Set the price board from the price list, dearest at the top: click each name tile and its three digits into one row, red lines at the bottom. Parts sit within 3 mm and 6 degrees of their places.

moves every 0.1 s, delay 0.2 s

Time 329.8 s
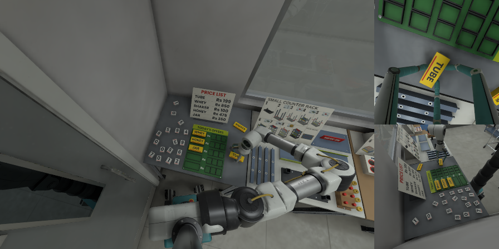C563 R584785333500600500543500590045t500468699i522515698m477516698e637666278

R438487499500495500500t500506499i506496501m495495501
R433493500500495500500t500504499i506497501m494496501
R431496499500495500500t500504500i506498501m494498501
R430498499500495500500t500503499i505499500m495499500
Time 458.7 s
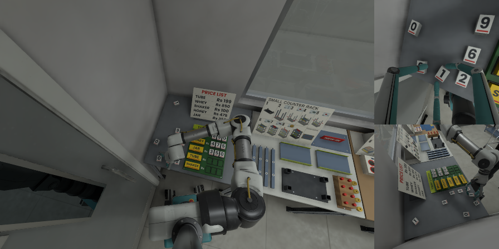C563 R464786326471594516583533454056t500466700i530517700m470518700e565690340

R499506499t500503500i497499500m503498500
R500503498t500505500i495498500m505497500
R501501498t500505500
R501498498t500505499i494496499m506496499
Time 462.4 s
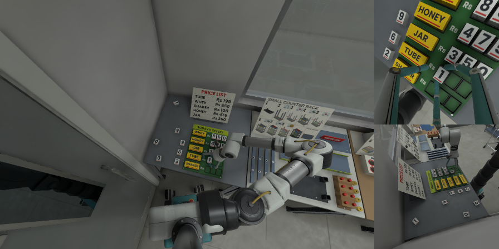C563 R533786326468594508592533477051t500467700i526517699m474517699e628668299

R497490500499500496500
R495483498498500491500i502499501
R491484490497500487500
R488491481496500485500e476498535
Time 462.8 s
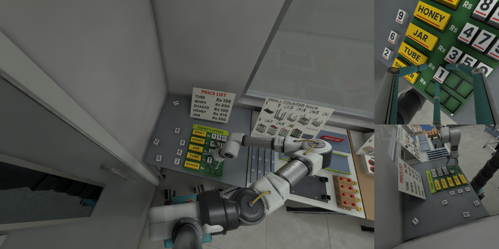C563 R533784326471595507593530477056t500466700i529518699m471518699e627668301

R487498479496500485500e470500540
R489503484497500486500
R493509490498500490500
R496515494
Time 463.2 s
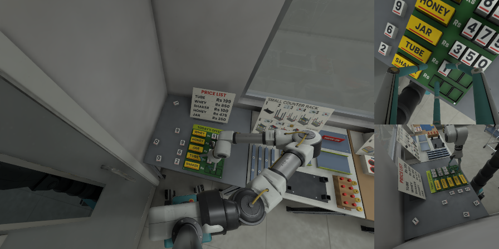C563 R531783320486599503596514476056t500466700i530517700m471518699e618668313

R499519497499501497500
R499523496
R499521497
R499519496
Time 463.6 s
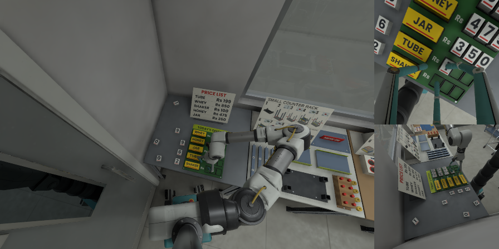C563 R531786320492600504597508476055t500466700i529516695m471518699e613670319

Ri502502508
Ri502502509
Ri503503511
Ri504503511
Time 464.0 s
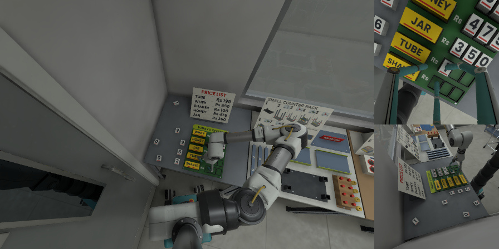C563 R531786321494600506597507475054t500466700i528516693m471518699e612671321

R499515494i505504512
R499509494i504504511
R498501495i504503510
R495493499495499505500i503503508
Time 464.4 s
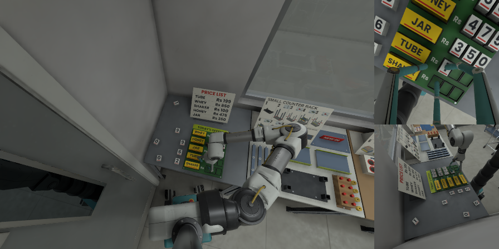C563 R531785321495600506597507475054t500466700i528515698m471518699e612670321

R491487504496499505500i503504505e509490493
R481486514497499506500e501490501
R470486525499499507500i502500500
R460489534501498508500i499498496
